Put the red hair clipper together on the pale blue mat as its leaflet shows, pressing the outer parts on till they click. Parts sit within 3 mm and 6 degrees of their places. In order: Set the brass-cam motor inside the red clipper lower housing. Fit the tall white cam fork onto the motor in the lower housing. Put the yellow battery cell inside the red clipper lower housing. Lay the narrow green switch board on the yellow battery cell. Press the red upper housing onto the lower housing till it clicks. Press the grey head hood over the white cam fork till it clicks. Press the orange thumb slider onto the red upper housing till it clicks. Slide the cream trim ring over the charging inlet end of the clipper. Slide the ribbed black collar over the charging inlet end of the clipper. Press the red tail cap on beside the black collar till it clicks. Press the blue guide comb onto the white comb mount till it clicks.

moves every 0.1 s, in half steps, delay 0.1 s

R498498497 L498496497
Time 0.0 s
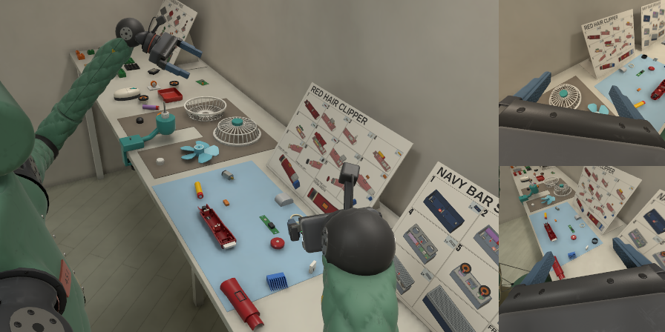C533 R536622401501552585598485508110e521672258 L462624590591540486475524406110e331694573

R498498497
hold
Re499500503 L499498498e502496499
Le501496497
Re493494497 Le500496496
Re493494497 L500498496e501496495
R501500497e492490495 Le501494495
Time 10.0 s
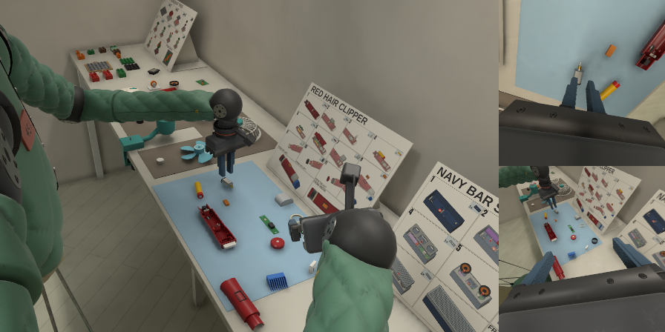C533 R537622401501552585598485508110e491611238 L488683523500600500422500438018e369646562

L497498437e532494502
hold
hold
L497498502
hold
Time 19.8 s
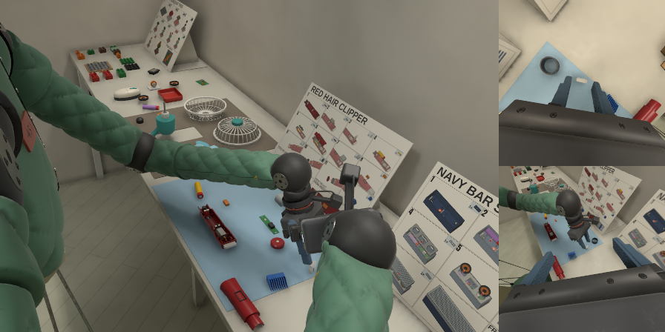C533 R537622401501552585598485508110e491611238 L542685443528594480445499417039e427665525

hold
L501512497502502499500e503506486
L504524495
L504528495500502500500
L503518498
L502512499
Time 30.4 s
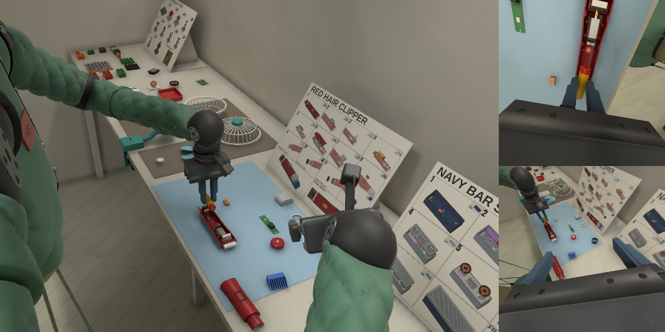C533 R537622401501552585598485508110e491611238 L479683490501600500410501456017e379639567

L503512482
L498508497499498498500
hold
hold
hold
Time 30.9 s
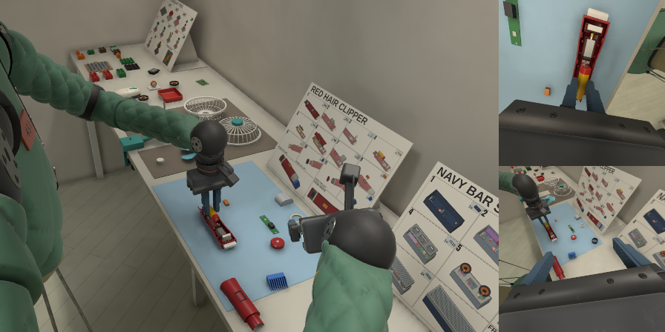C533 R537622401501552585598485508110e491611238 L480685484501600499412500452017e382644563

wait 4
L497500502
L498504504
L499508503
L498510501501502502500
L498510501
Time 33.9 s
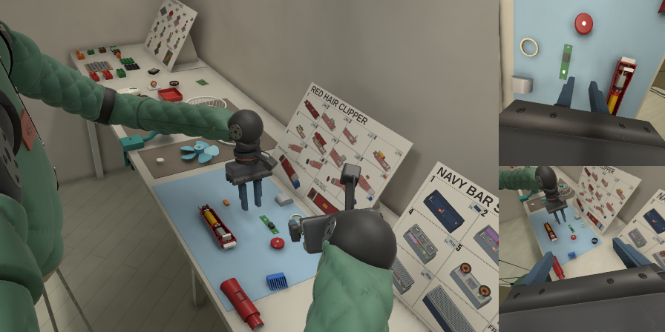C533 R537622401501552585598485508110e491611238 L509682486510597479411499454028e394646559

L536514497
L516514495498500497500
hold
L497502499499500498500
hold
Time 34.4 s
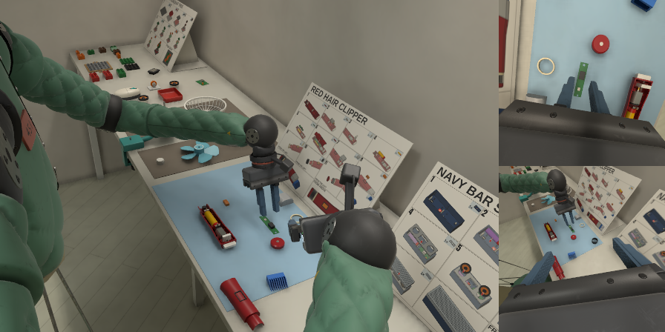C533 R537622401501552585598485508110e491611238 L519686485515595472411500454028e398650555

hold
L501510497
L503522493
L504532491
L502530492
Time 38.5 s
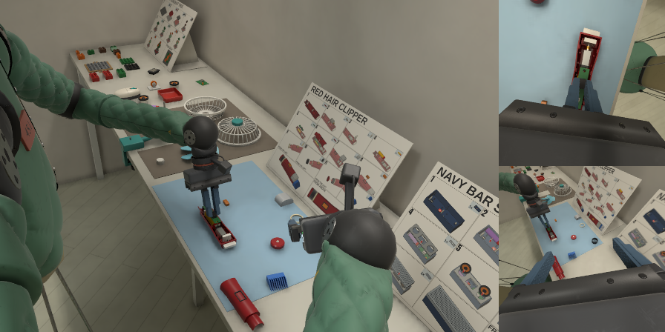C533 R537622401501552585598485508110e491611238 L482687482515595472411500454011e367644564

L497508499
L498508501
L498506501
hold
hold
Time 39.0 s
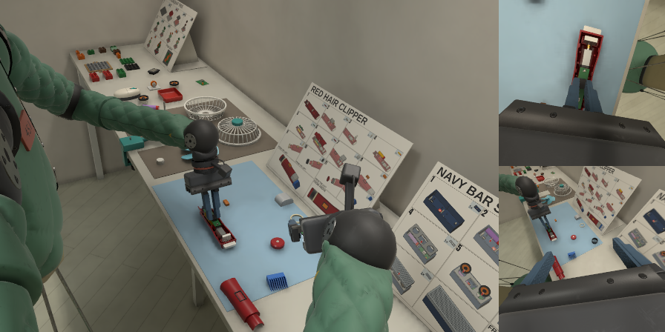C533 R537622401501552585598485508110e491611238 L482689482514595472411500455011e367644563

hold
L498498501500500500510
L498498501500500500508
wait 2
L495486503
L492466507
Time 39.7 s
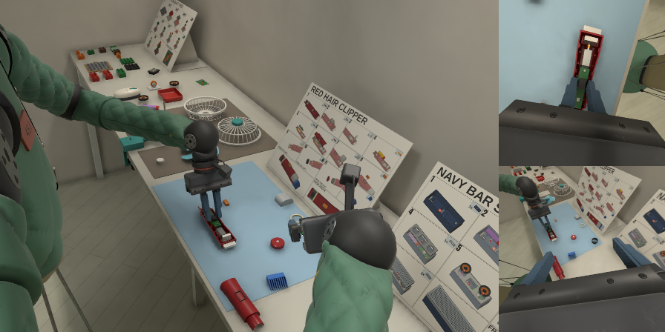C533 R537622401501552585598485508110e491611238 L482689482514595472411500455019e367644563

L499456487500500500535
L512464446500498500500
L524478408500496500500
L530492391
L532496387500496500500
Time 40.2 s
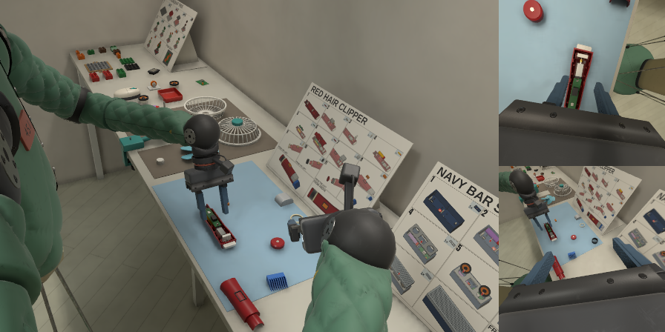C533 R537622401501552585598485508110e491611238 L484682473515595472412500453054e375648561

L531498385502496499500
L529500389502496499500
L529500386500496500500
L530500388501496502500e587552412
L532500387500496500500
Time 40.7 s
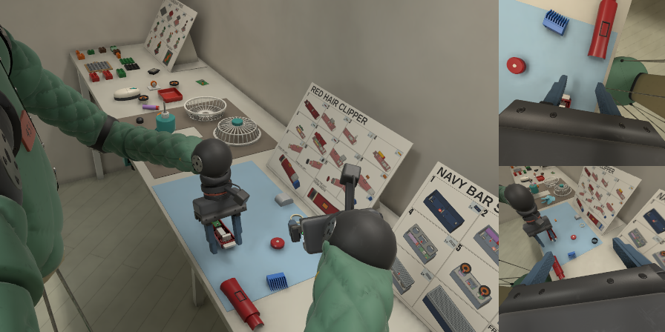C533 R537622401501552585598485508110e491611238 L493682444515595474413500450054e397663543

L528504399500496500500
L524510415500496500500
L516514441
L507516470
L502512487
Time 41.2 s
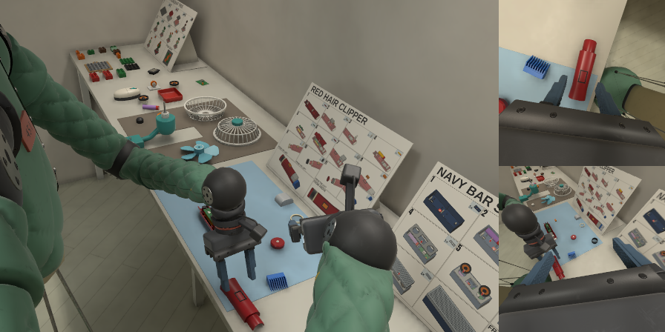C533 R537622401501552585598485508110e491611238 L500684420515596475415500447054e413672524

hold
hold
hold
L499510498
L502522496502502499500
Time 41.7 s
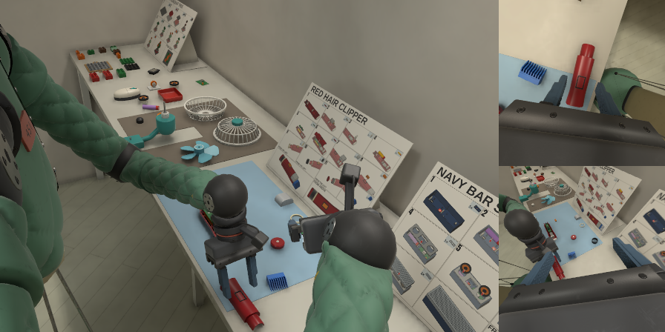C533 R537622401501552585598485508110e491611238 L500686418515595475415500448054e414672523

L504530495502504499500
L504530495
L501526495e495510489
L500516496
hold
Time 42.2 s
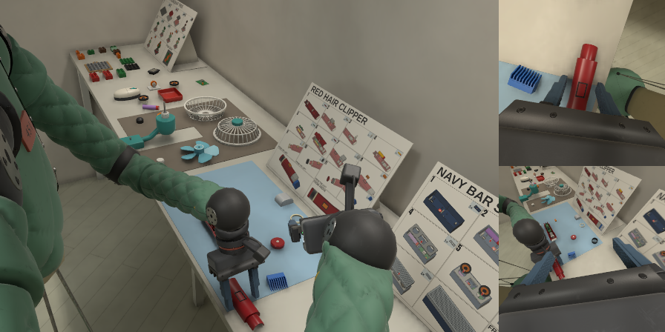C533 R537622401501552585598485508110e491611238 L502694417515596475414500449054e413673522

L500500500
hold
L498498501500500500473
hold
hold
hold
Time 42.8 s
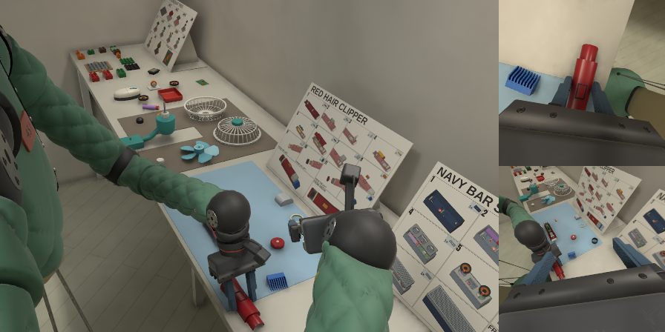C533 R537622401501552585598485508110e491612238 L502695417515596475414500449037e412674521

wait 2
L497478499
L497456502499498498500
L492438517499480498500
L486440534500456500500
L478460553500432500500e471502513
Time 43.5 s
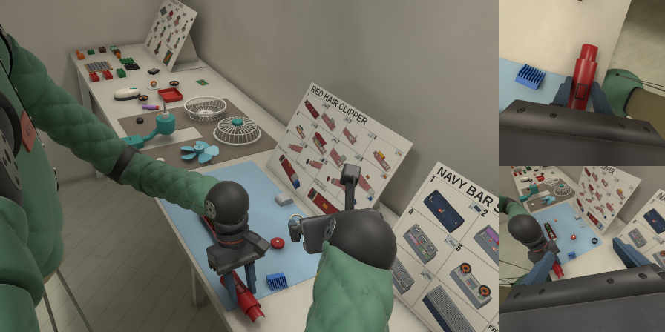C533 R537622401501552585598485508110e491611238 L501688418517595475417501445036e413673522

L474484565500416500500e469486538
L471496572500406500500e483462564
L473498570500406500500e504446572
L473498570500406500500e517436574
L473500570500404500500e524432570
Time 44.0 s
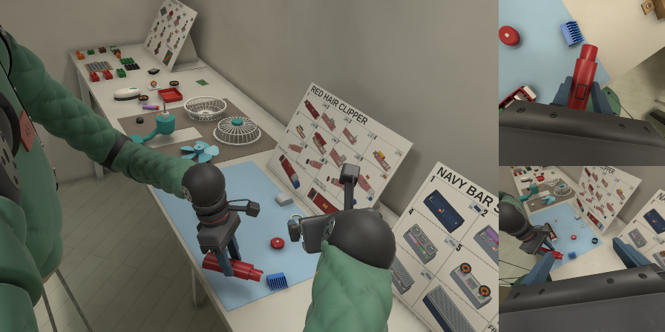C533 R536622401501552585598485508110e491612238 L496683433529595493474500403036e407668533

L473498570498404501500e528430562
L472496573498404501500e531428558
L471496572499406503500e532428553
L472496569501406502500e534428547
L473498570500406500500e529424548
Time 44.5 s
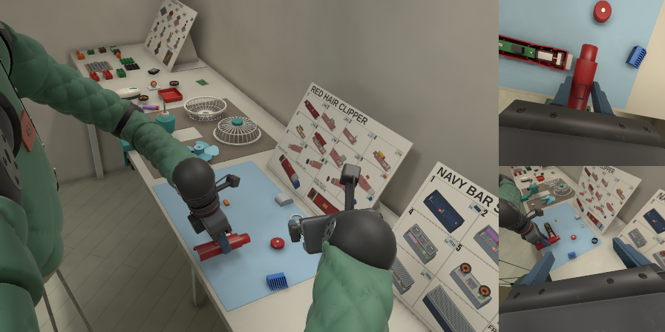C533 R537622401501552585598485508110e491611238 L489683451525595516555500416036e413650550

L472498569500406500500e526424547
L471498572500404500500e520418549
L471496572498402501500e503434540
L473498570498406501500e473474528
L472500566498408501500e451508516
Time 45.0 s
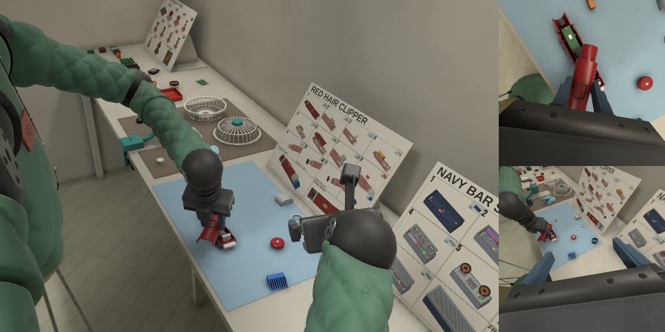C533 R537622401501552585598485508110e491611238 L482683469505595529599499485036e417631562

L476504557500422500500
L481508546502440499500
L488512526502464499500
L494512513500482500500
L498508504500494500500
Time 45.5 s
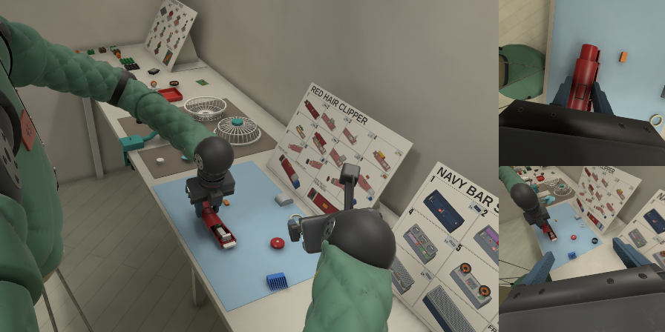C533 R537622401501552585598485508110e491611238 L477685482487596527590500544036e405633565

hold
hold
hold
L508502505
L517506508500498500500
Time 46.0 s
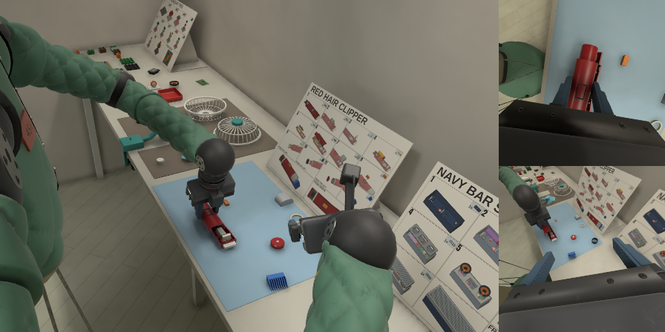C533 R537622401501552585598485508110e491611238 L477686483486596526589500547036e404634565

L514512508
L505516504
L498516501
L498514501
L497518499
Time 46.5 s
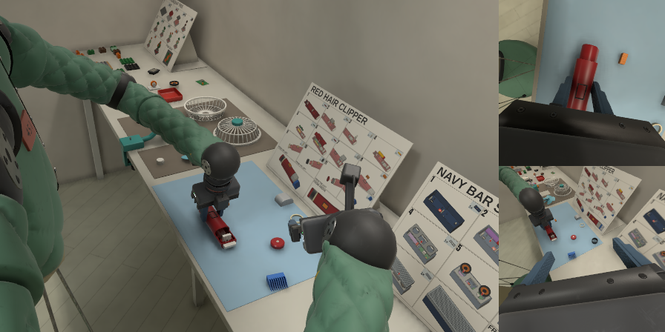C533 R537622401501552585598485508110e491611238 L480689484487595526588499548036e405635564

L495524499
L495530499
L495536499
L495536499
hold
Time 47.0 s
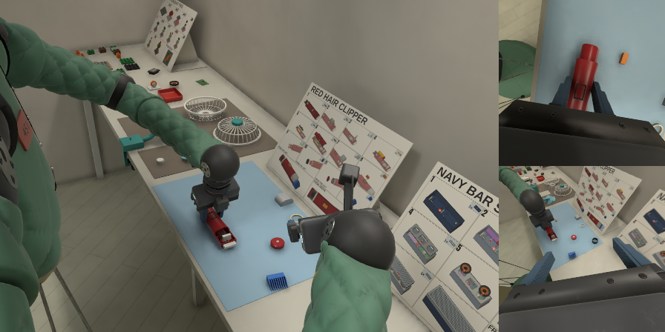C533 R536622401501552585598484508110e491611238 L480690484487595528588499547037e405635564

L498532501496500500500
hold
hold
L498536501
L498540501
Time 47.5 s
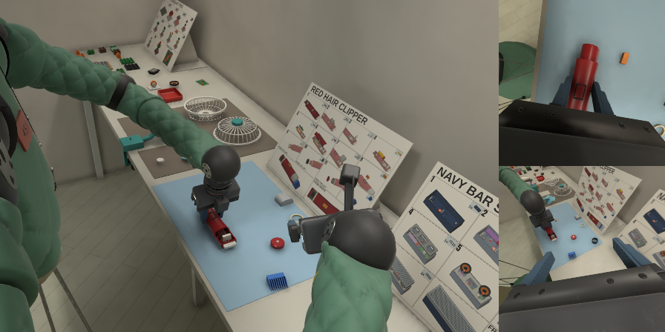C533 R536622401501552585598485508110e491612238 L480690484486595528588500547037e405636563

L497540502
hold
hold
L496522500
L496508500
L496492500e500492504
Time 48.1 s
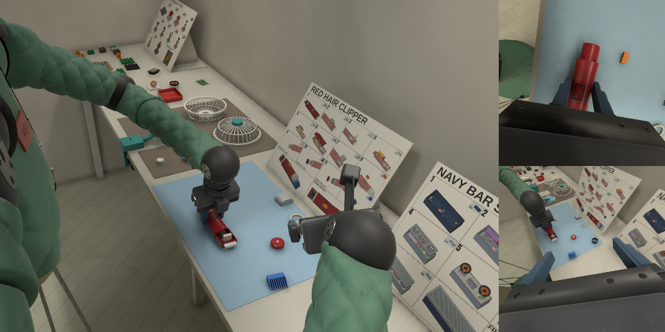C533 R537623401501552585598485508110e491612238 L480691484487595528588498547037e405636564

L494478501e504486507
L494470501
L495476499
L497482499
hold
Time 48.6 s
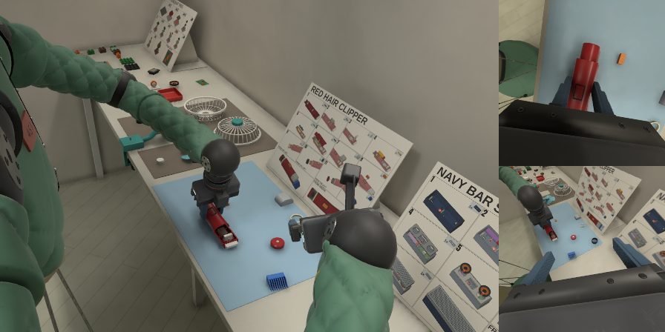C533 R537622401501552585598485508110e491611238 L480687484486596526588500547037e405634565

hold
hold
hold
hold
L513490502497500499500
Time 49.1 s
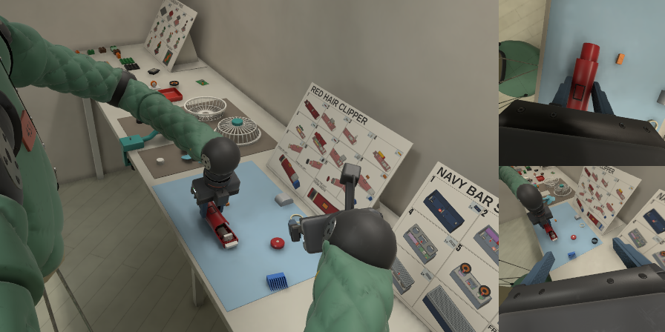C533 R537622401501552585598485508110e491611238 L480686484486596526588500547037e405633565

L534482505
L565484510493498500500
L582498511490498499500
L582518511492500498500
L560536510495500499500
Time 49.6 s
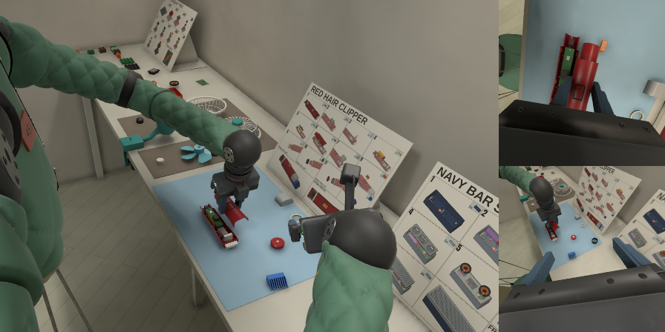C533 R537622401501552585598485508110e491611238 L494684486486597520588503548037e411633563

L531544505496500498500
L508542502
L498532501
L498520501e506502494
L497510499
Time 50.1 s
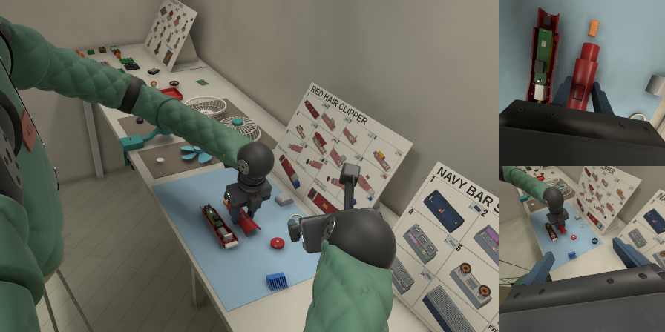C533 R536622401501552585598485508110e491611238 L500694487487597519588503548037e413636560

L497502499500500500517
hold
hold
hold
L498498501502500499500
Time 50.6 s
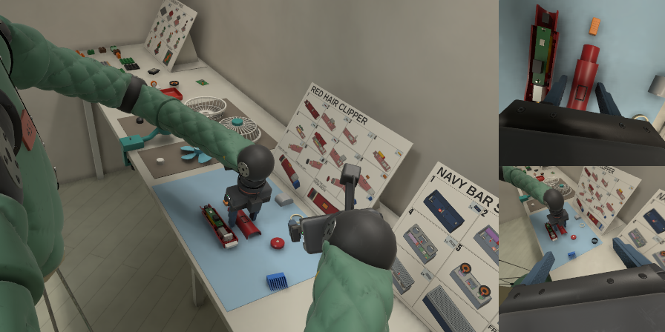C533 R537622401501552585598485508110e491611238 L500695487486597519588503548054e414636560

L498496501507502500500
L498494501514504501500
hold
hold
hold
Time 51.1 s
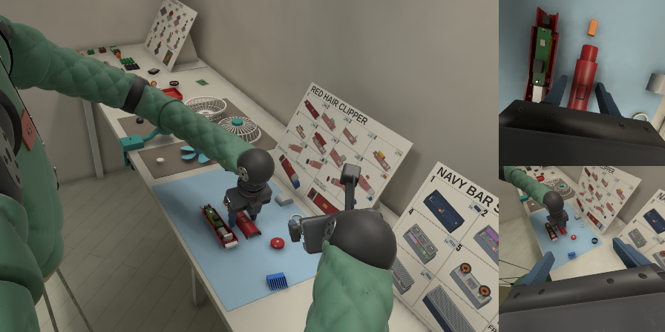C533 R537622401501552585598485508110e491611238 L500695487487596525589500546054e416635559

hold
L498498501500500500471
hold
hold
hold
hold
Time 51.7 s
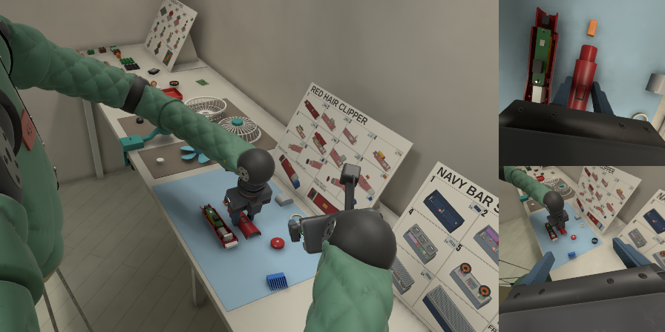C533 R537622401501552585598485508110e491611238 L501695487486596526589500547036e416635559

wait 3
L498482501
L496464500
L488442500
L475438501
L449454501
L430482500
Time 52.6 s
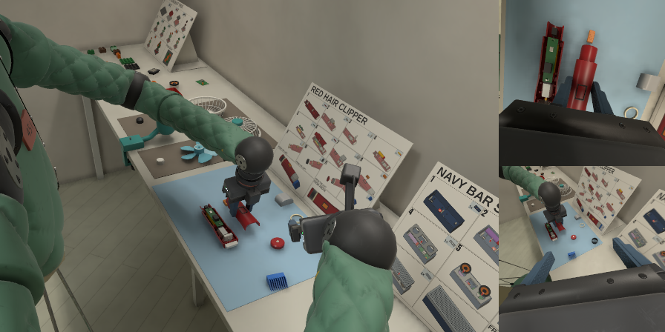C533 R537622401501552585598485508110e491611238 L499685487487596526589500546036e416632561

L430502500
L449510501
L473512502
L488512500
L496506500e505498501
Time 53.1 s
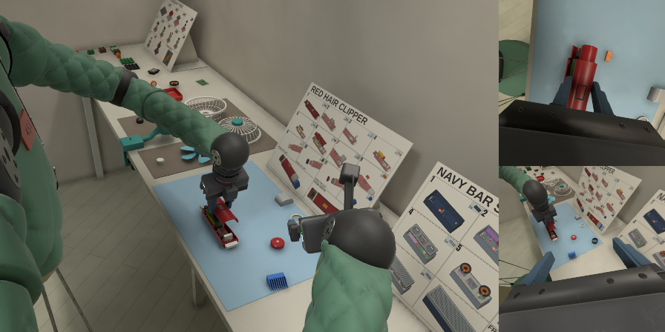C533 R536622401501552585598485508110e491611238 L485685487487596526589500546036e407633565

hold
hold
hold
L485500495
L476504491
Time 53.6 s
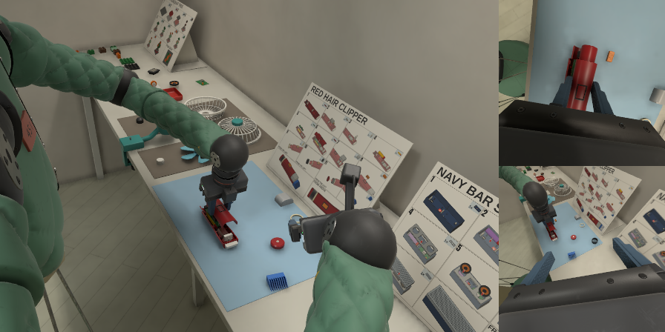C533 R537622401501552585598485508110e491611238 L485686487486596526589500547036e407632565

L479512492
L488516496
L495518499
L497514499
L498514501
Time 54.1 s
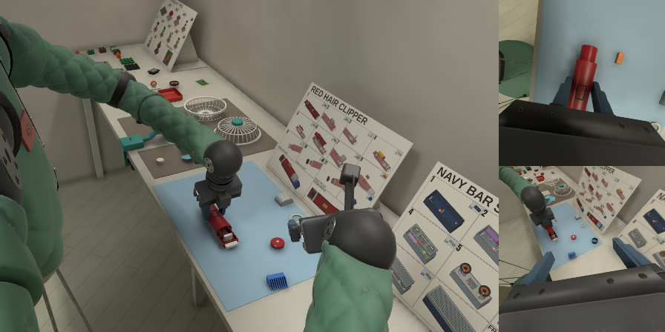C533 R537622401501552585598485508110e491611238 L482689485486596526589500547036e405634565

L498518501
L498526501
L497532502
L498532501
hold
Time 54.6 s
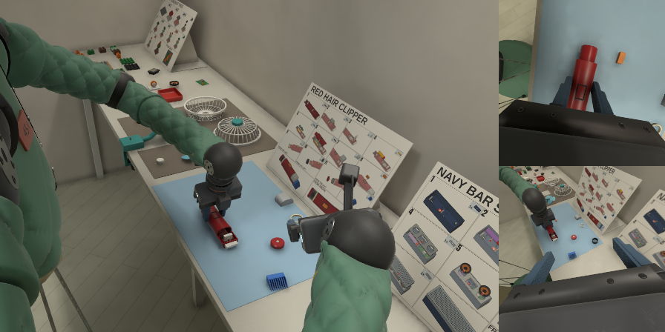C533 R536622401501552585598484508110e491611238 L482690485486596526588500547036e405635564

hold
hold
L498514501
L498500501
L498498501
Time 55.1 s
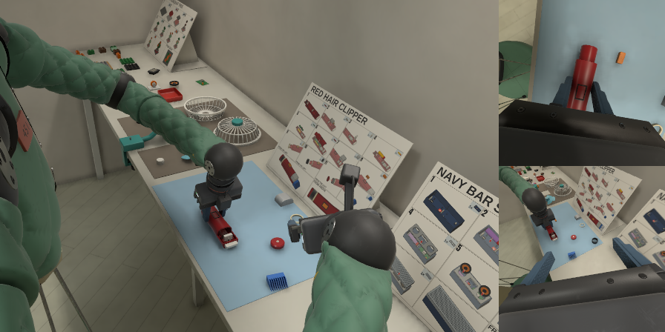C533 R537623401501552585598485508110e491612238 L482690485486595526589500546036e405635564

L496498500499500498512
L496498500
hold
hold
L497494499
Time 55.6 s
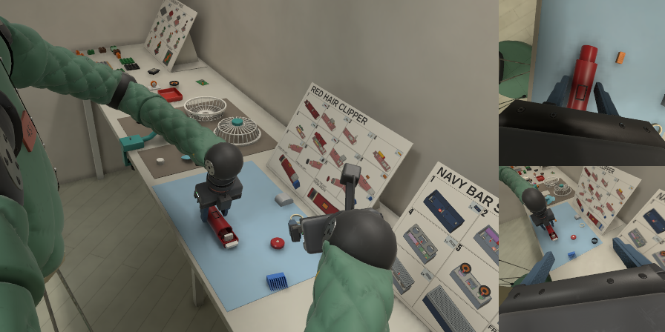C533 R537622401501552585598485508110e491611238 L482690485486596526589500547048e405635564

L501478495
L506460491500504500510
L520448497500528500500e533468508
L530452507500554500500e535450516
L541468522502578499500e526440524
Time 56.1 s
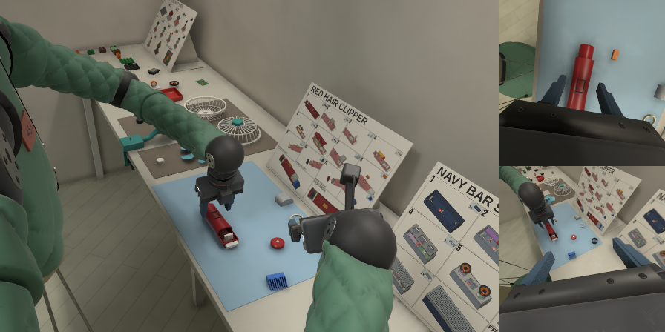C533 R537622401501552585598485508110e491611238 L484683484488596527592500540058e408632565

L544488530502590499500e510440529
L545498536502594499500e500440531
L543500537502594499500e490444530
L546500537502596499500e481444530
L544498534502594499500e477448528
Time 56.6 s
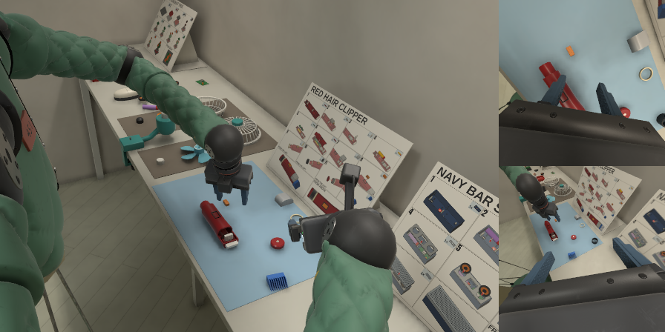C533 R537622401501552585598485508110e491611238 L495680491511595529594500465058e409617572

L544498534502596499500e474448527
L544500534501596497500e472450527
L545498536499594498500e474452523
L543498537499592498500e479452520
L544498534499592498500e486458516
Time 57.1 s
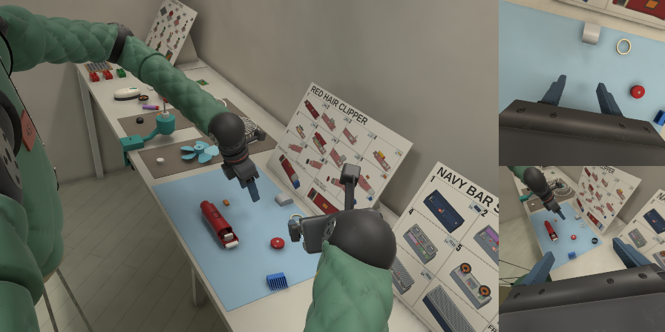C533 R537622401501552585598485508110e491611237 L507680500529595512537500407058e402603580

L540500532501588497500e496462512
L539500530501586497500e504470507
L538500531499582498500e514472503
L537500529499580498500e525474499
L537502527499578498500e537474496
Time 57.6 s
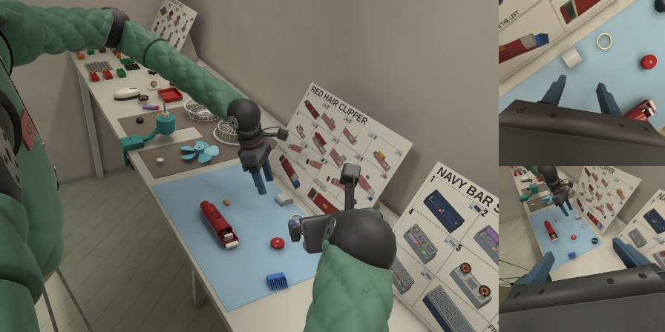C533 R537622401501552585598485508110e491611237 L518681508530594487461500408058e401593583

L535504523499574498500e546482491
L534510521499568498500e548496487
L528516516499556498500
L516518504499536498500
L506516499500516500500
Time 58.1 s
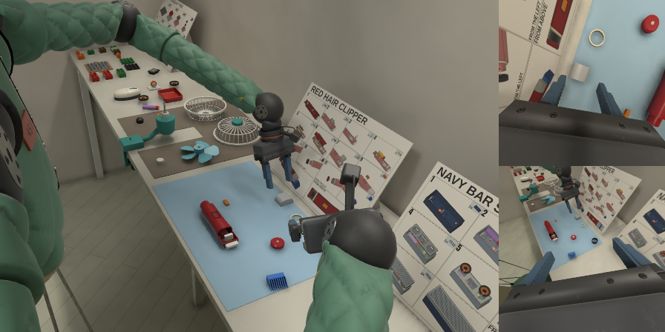C533 R537622401501552585598485508110e491611237 L528684514518594471415500447058e409589581

hold
hold
hold
L502510496
L505524492
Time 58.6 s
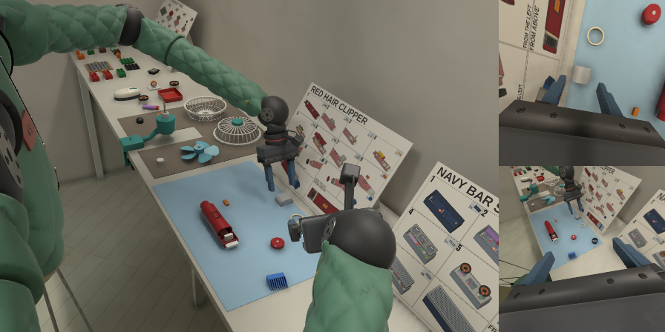C533 R537622401501552585598485508110e490611237 L529686514516594470412500453058e411591580

L505532490
L504530491
L502526492
L500516493
L501506497
